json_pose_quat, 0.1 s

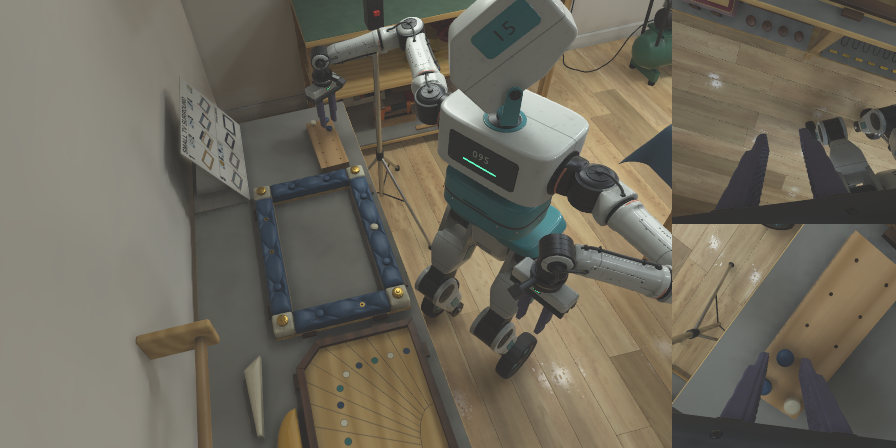R 89 -686 75, 0 0 -100, 100 0 0, 38. L 332 309 177, 0 0 -100, -8 -100 0, 38. Base. Camera 964 506 1242, -37 -53 -76, -74 67 -10
{"right": {"position": [0.089, -0.686, 0.075], "rotation": [0.000, 0.706, 0.708, 0.002], "gripper": 0.038}, "left": {"position": [0.332, 0.309, 0.177], "rotation": [0.002, -0.999, 0.039, 0.001], "gripper": 0.038}, "base": [0.000, 0.000, 0.000]}

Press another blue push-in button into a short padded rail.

{"right": {"position": [0.090, -0.686, 0.068], "rotation": [0.001, 0.706, 0.708, 0.002]}}
